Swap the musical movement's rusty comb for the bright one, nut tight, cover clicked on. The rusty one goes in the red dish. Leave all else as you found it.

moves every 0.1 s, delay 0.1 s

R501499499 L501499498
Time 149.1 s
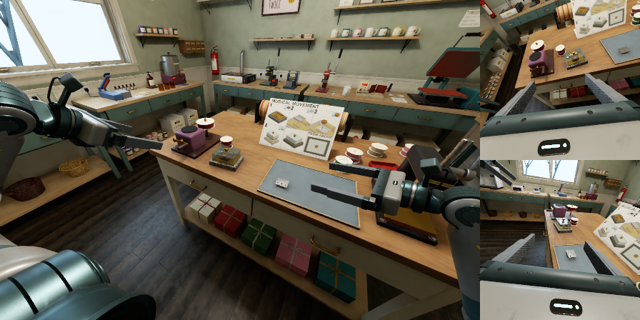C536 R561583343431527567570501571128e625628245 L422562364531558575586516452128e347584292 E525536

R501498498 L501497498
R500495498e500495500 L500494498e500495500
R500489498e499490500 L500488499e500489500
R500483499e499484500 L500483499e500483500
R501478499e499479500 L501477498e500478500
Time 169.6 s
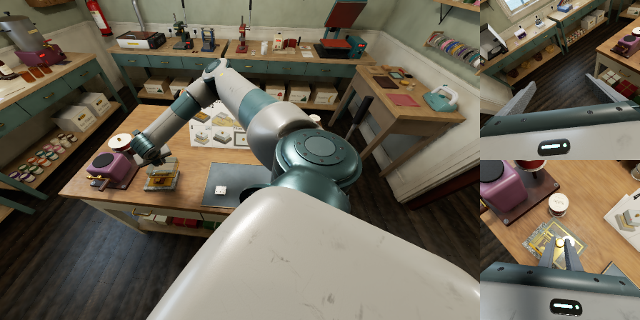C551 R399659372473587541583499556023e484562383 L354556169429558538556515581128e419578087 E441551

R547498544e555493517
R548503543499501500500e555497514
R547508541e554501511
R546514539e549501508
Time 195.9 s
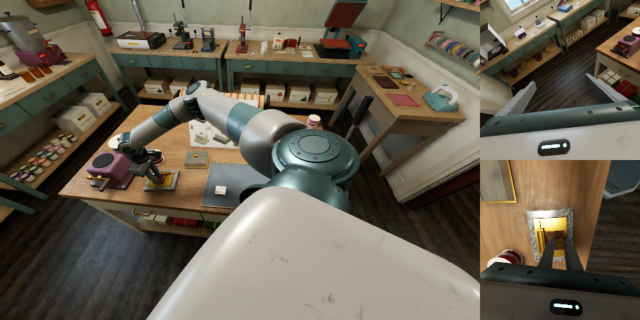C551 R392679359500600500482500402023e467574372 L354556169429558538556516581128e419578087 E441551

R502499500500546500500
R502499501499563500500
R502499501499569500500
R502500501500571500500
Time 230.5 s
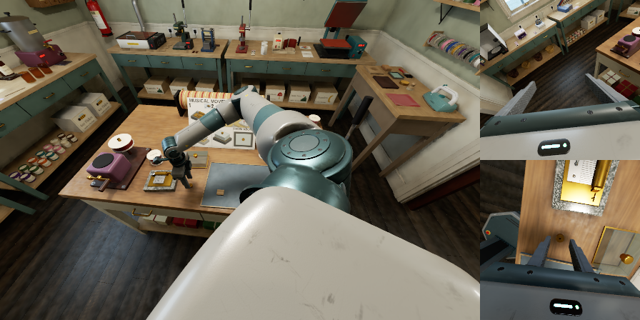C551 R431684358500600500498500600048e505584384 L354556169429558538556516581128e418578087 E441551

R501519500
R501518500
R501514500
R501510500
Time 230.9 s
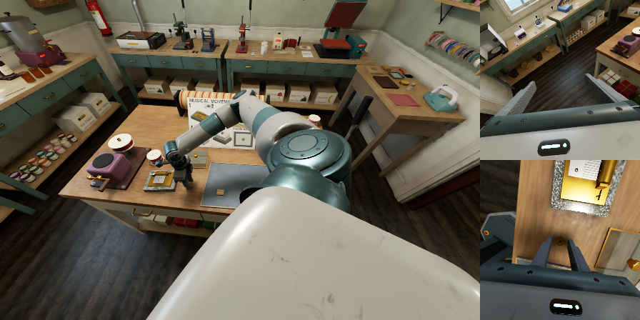C551 R431691358500600500498500600040e504587383 L354556169429559538556516581128e418578087 E441551

hold
R501502500500500501476
hold
hold
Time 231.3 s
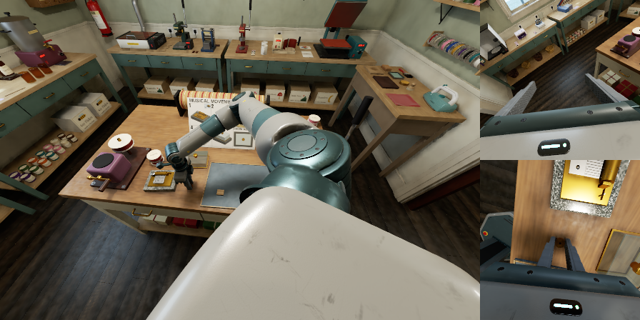C551 R431693358500600500498500600023e504588383 L354556169429558538556516581128e418578087 E441551

hold
R501494500
R502483500
R501468500500498500490
R499454500500494500500
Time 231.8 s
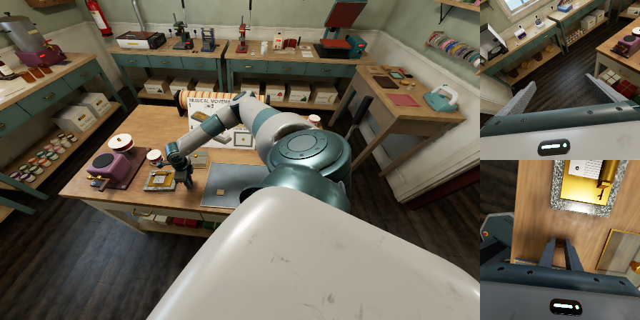C551 R431691358500600500498500600023e504587383 L354556169429559538556516581128e418578087 E441551

R495451500500483500500e497472508
R490460500500467499500
R484474501500452499500
R477485500500441499500
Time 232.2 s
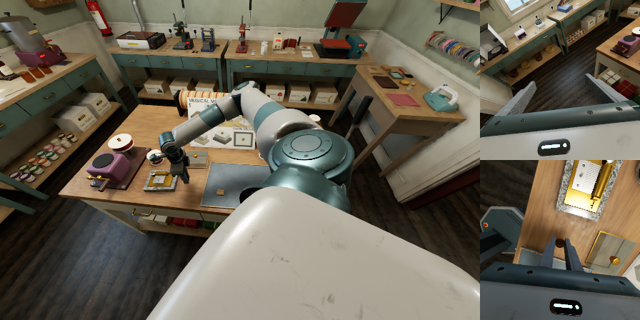C551 R429676358499600500481500598022e504579386 L354556169428558538556516581128e418578087 E441551

R474491501500436500500
R471492501500434500500
R470493501500434500500e469490493
R468493501500434501500e468490492
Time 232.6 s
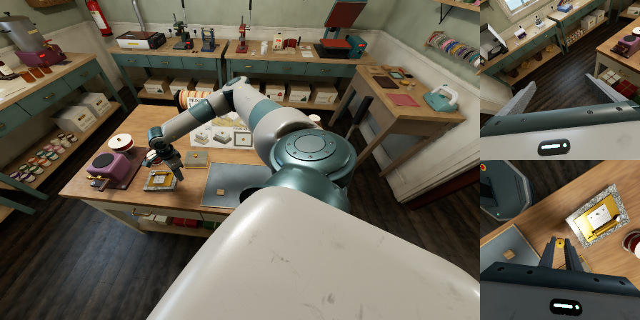C551 R421672358500600500421500561022e497576385 L354556169429559538556516581128e418578087 E441551

R467493501501433501500
R466493500500433501500
R465493500501433500500
R466494500500433500500
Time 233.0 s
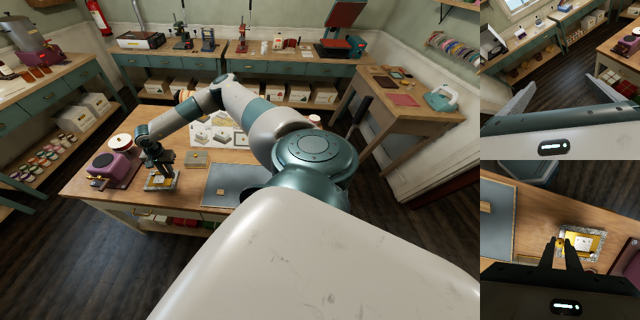C551 R409670359500600500401500488022e486572382 L354556169429558538556516581128e418578087 E441551

R467496501501435500500
R470499501500438501500
R475504501500444501500
R482510501500453501500
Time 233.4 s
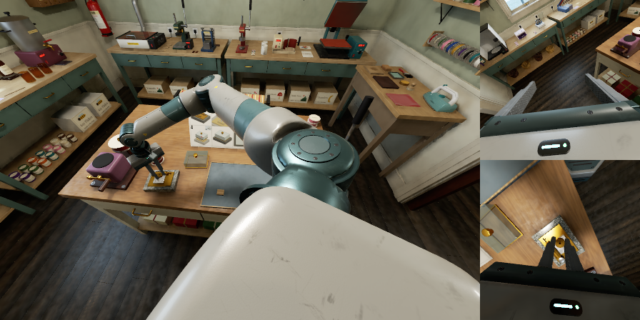C551 R398669359500600500437500422022e476572377 L354556169429559538556516581128e418578087 E441551

R488515501501465501500
R495516501501479501500
R498513500
R501507500500497500500
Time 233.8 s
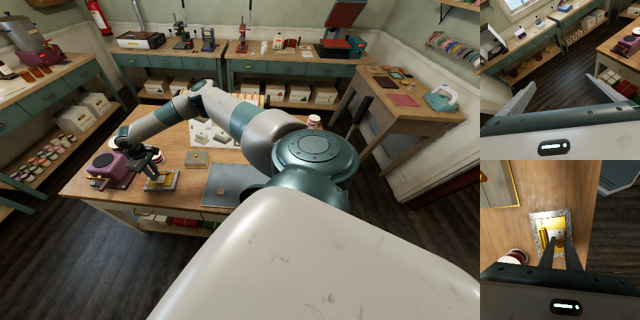C551 R392673359500600500479500402022e470574374 L354556169429558538556516581128e419578087 E441551

hold
R502500500
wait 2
R502500500
R502501500
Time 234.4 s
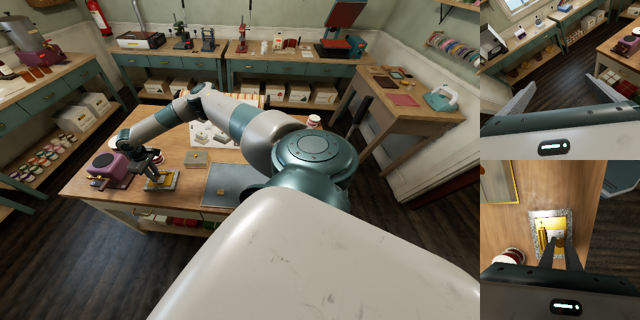C551 R392675359500600500481500402022e470575373 L354556169429558538556516581128e418578087 E441551

R502503500
R502504500
R502504500
R502505500
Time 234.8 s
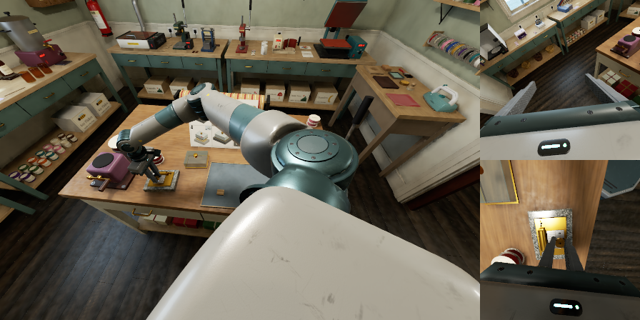C551 R392676359500600500481500402022e470576373 L354556169429558538556516581128e418578087 E441551

R501505500
R501505500
R501504500
R502504500
